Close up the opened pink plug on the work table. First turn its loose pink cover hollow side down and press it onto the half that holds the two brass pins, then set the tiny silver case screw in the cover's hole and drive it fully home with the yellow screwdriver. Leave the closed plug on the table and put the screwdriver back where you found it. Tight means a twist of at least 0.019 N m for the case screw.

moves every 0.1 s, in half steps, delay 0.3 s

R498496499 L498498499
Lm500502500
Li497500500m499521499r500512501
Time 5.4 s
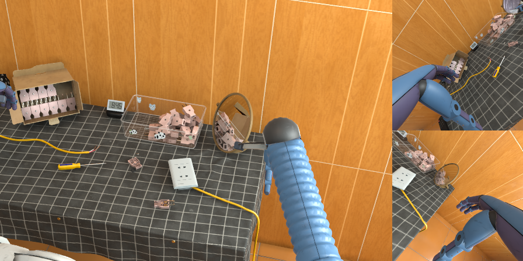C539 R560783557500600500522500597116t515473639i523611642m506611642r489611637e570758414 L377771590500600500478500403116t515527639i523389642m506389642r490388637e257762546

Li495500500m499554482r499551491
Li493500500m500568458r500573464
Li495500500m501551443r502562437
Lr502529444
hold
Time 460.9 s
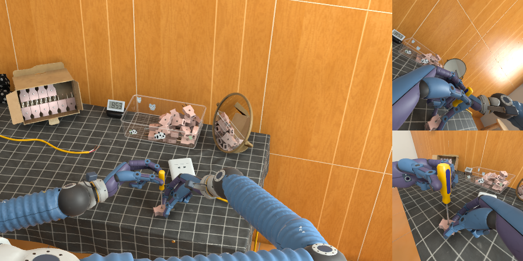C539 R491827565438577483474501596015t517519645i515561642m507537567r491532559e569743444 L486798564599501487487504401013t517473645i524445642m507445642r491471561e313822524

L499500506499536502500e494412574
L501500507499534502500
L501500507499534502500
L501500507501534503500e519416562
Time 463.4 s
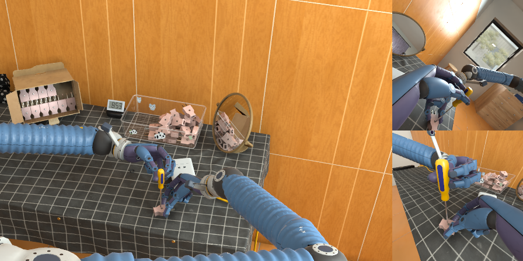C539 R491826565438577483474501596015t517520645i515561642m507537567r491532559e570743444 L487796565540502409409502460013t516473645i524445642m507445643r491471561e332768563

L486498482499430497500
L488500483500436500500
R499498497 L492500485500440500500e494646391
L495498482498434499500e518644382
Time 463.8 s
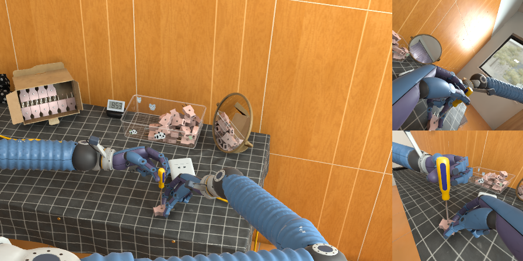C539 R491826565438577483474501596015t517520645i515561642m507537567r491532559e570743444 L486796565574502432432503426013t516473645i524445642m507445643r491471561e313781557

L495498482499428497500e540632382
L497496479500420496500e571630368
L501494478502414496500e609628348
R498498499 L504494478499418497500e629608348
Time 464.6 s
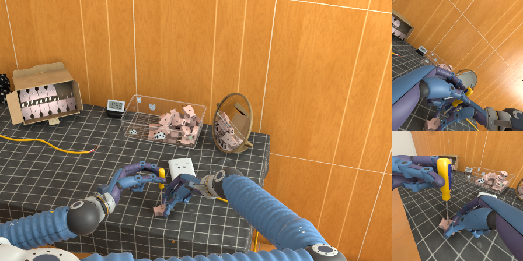C539 R491827565438577483474500596015t517520645i515561642m507537567r491532559e570744444 L486796563596502527527504404013t516473645i524445642m507445643r491471561e327833509

R496498500 L498502499
hold
hold
hold
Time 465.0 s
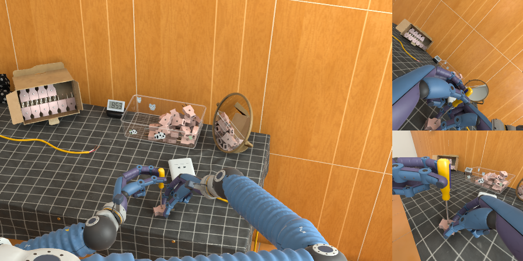C539 R491827565438577483474500596015t517520645i515561642m507537567r491532559e569743444 L486796563588501548548503412013t516473645i524445642m507445643r491471561e338838498

R498498499 L498496499
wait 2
L498498499
hold
L498500499
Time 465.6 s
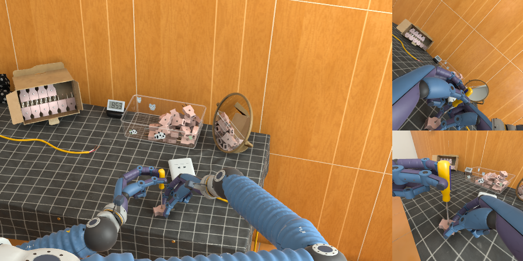C539 R491827565438577483474500596015t517520645i516561642m507537567r491532559e569743444 L486797563587501549549503413013t516473645i524445642m507445643r491471561e338838498

hold
L499500497
L499500497
L498500499
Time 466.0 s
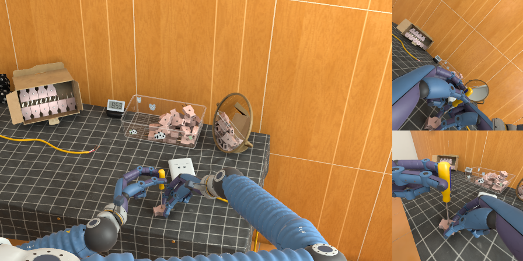C539 R491827565438577483474500596015t517519645i516561642m507537567r491532559e569743444 L486797563587501549549503413013t516473645i524445642m507445643r491471561e338838498

hold
hold
hold
hold
L496500503500514500500
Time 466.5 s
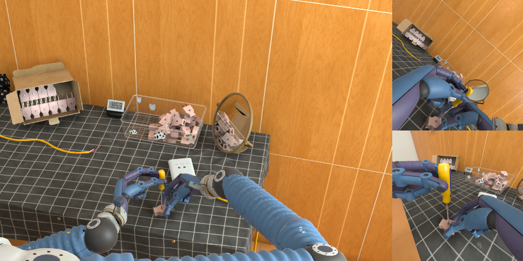C539 R491827565438577483474500596015t517520645i516561642m507537567r491532559e569743444 L486798563587501549549503413013t517473645i524445642m507445643r491471561e338838497

L495500506500530500500e450482545
L494500508500536500500e436472561
L494500508500538500500e436466565
L494500508499540502500
L494500508499540502500e444466553
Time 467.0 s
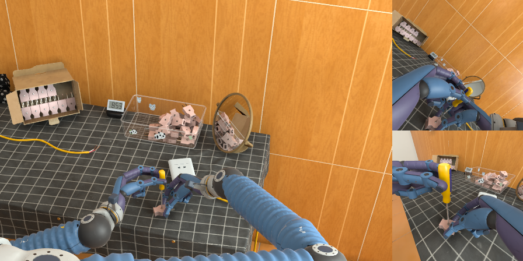C539 R491827565438577483474500596015t517519645i516561642m507537567r491532559e569744444 L486798563593501537537503407013t517473645i524445642m507445642r491471561e333837501

L496500509499540502500e456472541
L496500509500540500500e462472539
L497500507500538500500e465464547
L497500507500536500500
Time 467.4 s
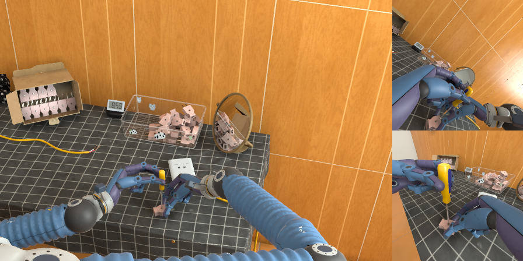C539 R491827565438577483474501596015t517519645i516561642m507537567r491532559e569744444 L486798563599501510510503401013t517473645i524445642m507445643r491471561e321830514

L498500508499536502500
L498500510499534502500
L498500508499534502500
L499500506500534500500
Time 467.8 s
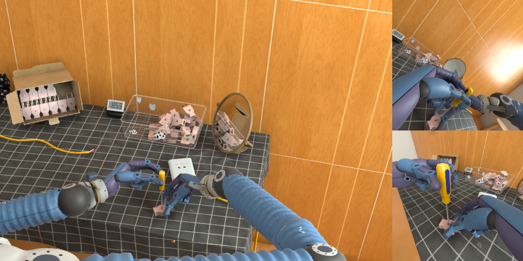C539 R491827565438577483474501596015t517519645i516561642m507537567r491532559e569744444 L486798563599501484484504401013t517473645i524445642m507445643r491471561e314823523

L500500509500534500500
L500500509499536502500
L500500509499536502500
L500500509501534503500
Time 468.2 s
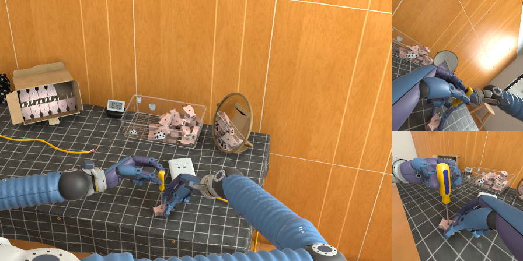C539 R491827565438577483474501596015t517519645i516561642m507537567r491532559e569744444 L486798564592501461461504408013t517473645i524445642m507445643r491471561e309808538

L501500507501534503500
L503498508499534502500e536434541
L504500506499534502500
L505500504502536501500
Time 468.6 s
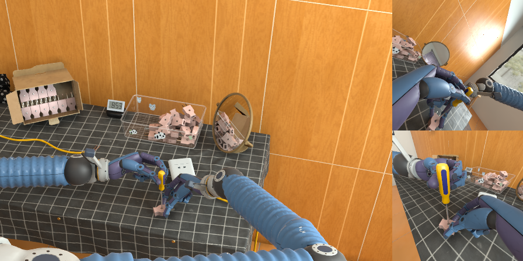C539 R491827565438577483474501596015t517519645i516561642m507537567r491532559e569744444 L486798564580501440440504420013t517473645i524445642m507445643r491471561e310791551

L504500506502536501500
L504500506501536503500
L505498504501538503500
L505498503501538503500
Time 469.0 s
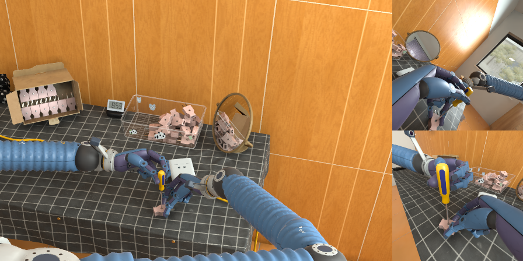C539 R491827565438577483474501596015t517520645i516561642m507537567r491532559e569743444 L486798565563501422422504437013t517473645i524445642m507445643r491471561e318779558

L504500502499524502500
L499498502500510500500
R496496498
hold
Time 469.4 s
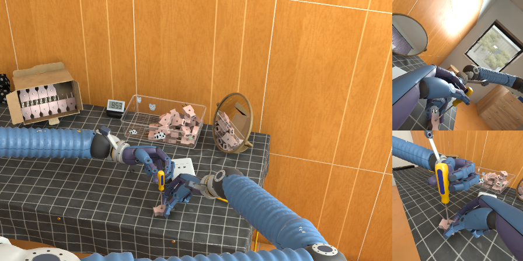C539 R491827565438577483474501596015t517519645i516561642m507537567r491532559e569743444 L487798565541502409409503459013t517473645i524445642m507445643r491471561e331771562

hold
L498494499
L499490497
L498486499
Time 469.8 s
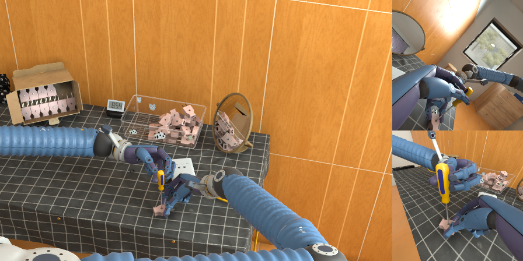C539 R491826565438577483474501596015t517520645i515561642m507537567r491532559e569743444 L487798565539501408408503461013t517473645i524445642m507445643r491471561e334770562

L496486498500496500500
R499498497 L493490497500476500500
L488494492500452500500
L484496488500434500500
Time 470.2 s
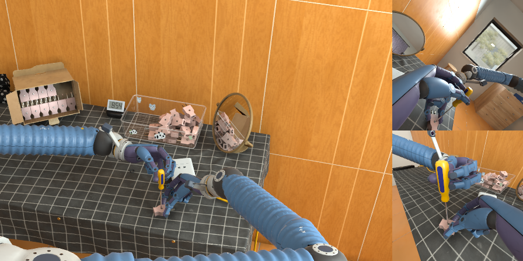C539 R491826565438577483474501596015t517520645i515561642m507537567r491532559e570743444 L487796565539502408408503461013t516473645i524445642m507445643r491471561e333769562

R496498498 L483496483501426498500
L486498482501430498500
R498498499 L491498482498436499500
L492498483498438499500e495646394
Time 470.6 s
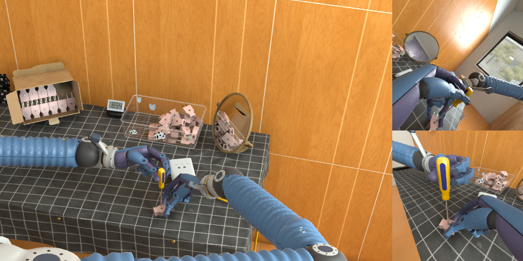C539 R491826565438577483474500596015t517520645i515561642m507537567r491532559e570743444 L486796565569502428428503431013t516473645i524445642m507445643r491471561e318776560

L493500481499432497500e518646381
R499498497 L495496482499426497500
L499494479499422497500e583648342
L501496478501418498500e616636329
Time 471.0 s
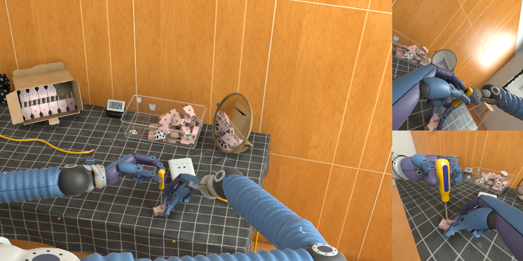C539 R491827565438577483474500596015t517520645i515561642m507537567r491532559e570744444 L486796564594503466466503406013t516473645i524445642m507445643r491471561e308803542

R498498499 L502496481501420498500e629606337
L504496482500428496500e629570362
L503498488500448496500e596536408
L502500492e552514456
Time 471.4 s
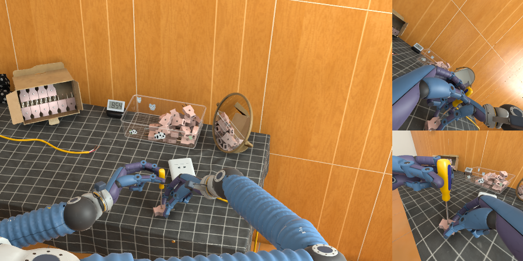C539 R491827565438577483474500596015t517520645i515561642m507537567r491532559e570744444 L486796563598502521521504402013t516473645i524445642m507445643r491471561e322831513

R496498500 L498500499500492500500
hold
L500498500501498498500
hold
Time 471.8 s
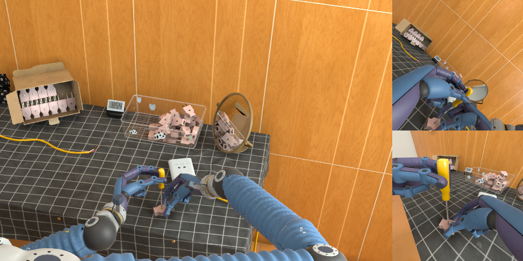C539 R491827565438577483474500596015t517520645i515561642m507537567r491532559e569743444 L486796563588501548548503412013t516473645i524445642m507445643r491471561e339840494

hold
R498498499 L499496497
hold
L498496499
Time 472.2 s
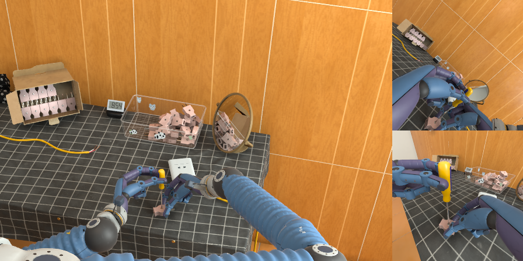C539 R491827565438577483474500596015t517520645i515561642m507537567r491532559e569744444 L486797563587501549549503413013t516473645i524445642m507445643r491471561e340840493

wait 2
Rr500499501
Rt499504500i500496499r500499500
Rt500499500i500501500r500501500
Rr500501499
Ri500501500
Rt499499500
Rt499498500i500501500
Rt498494500i500506500m500500501r500500502
Rt497490499i500510500m500500502r500499506
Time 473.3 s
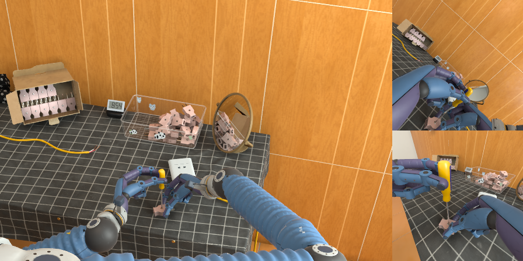C539 R491827565438577483474500596017t518518645i515563642m507537567r491533559e569744444 L486797563587501549549503413013t516473645i524445642m507445643r491471561e340840493

Rt497488499i500511500m500498509r500498507
Ri500509500m500499506r500499507
Rm500496507r500500506
Rt499499500m500498505
Rm500499506
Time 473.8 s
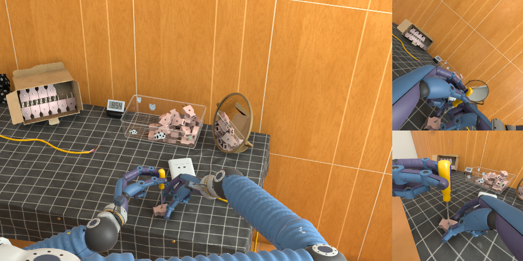C539 R491827565438577483474500596031t516508644i515573642m507536569r491531564e569744444 L486797563587501549549503413013t516473645i524445642m507445643r491471561e340840493

Rm500501504r500500501
Rm500500503
Rm500500502
Rm500500502
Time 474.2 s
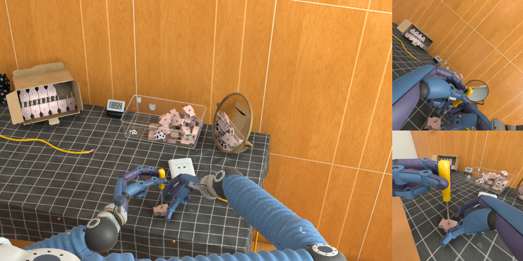C539 R491827565438577483474500596037t516504644i515577642m507534576r491531570e569744444 L486797563587501549549503413013t516473645i524445642m507445643r491471561e340840493

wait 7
L498498499
hold
L498500499
L498500499
L498500499
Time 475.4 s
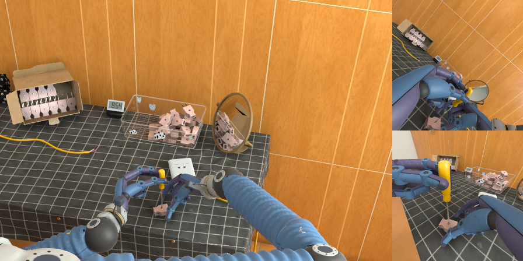C539 R491827565438577483474500596037t515504644i515578642m506535580r491531570e569744444 L486797563587501549549503413013t516473645i524445642m507445643r491471561e340840493

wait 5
L499496497
L499492497
L498492499
L498492499
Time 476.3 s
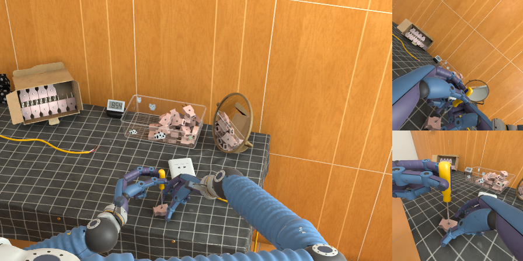C539 R491827565438577483474500596037t515504644i515578642m506535580r491531570e569744444 L486797563587500549549503413013t517473645i524445642m507445643r491471561e340841493

hold
L498496499
hold
hold
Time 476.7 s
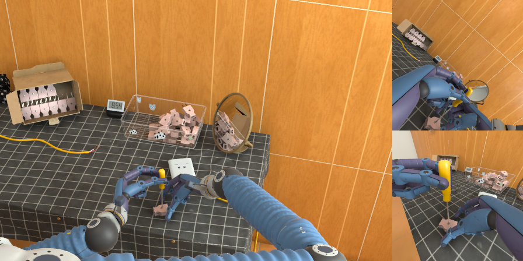C539 R491827565438577483474500596037t515504644i515578642m506535580r491531570e569744444 L486797563587501549549503413013t517473645i524445642m507445642r491471561e340841493

hold
hold
hold
L496496498
hold
L496496500
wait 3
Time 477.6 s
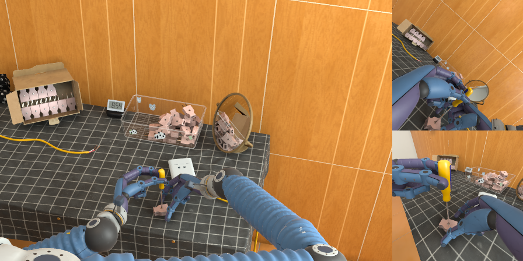C539 R491827565438577483474500596037t515504644i515578642m506535580r491531570e569744444 L486797563587501549549503413013t517473645i524445642m507445642r491471561e340841493

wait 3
L499498497
hold
L499500497
hold
L498500499
hold
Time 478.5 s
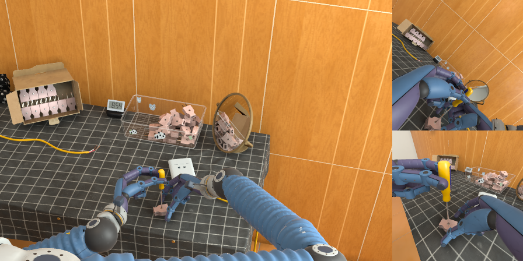C539 R491827565438577483474500596037t515504644i515578642m506535580r491531570e569744444 L486797563587501549549503413013t517473645i524445642m507445642r491471561e340841492

hold
L498500499
hold
L498498499
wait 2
L496500500500514500500e477492527
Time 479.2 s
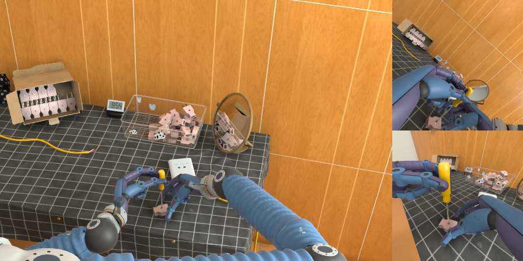C539 R491827565438577483474500596037t515504644i515578642m506535580r491531570e569744444 L486798563587500549549503413013t517473645i524445642m507445642r491471561e340841492

L494502504500526500500
L494502508499530502500
L495500506499532502500e448474555
L495500506500532500500e446470559
L495502506500532500500e448466559
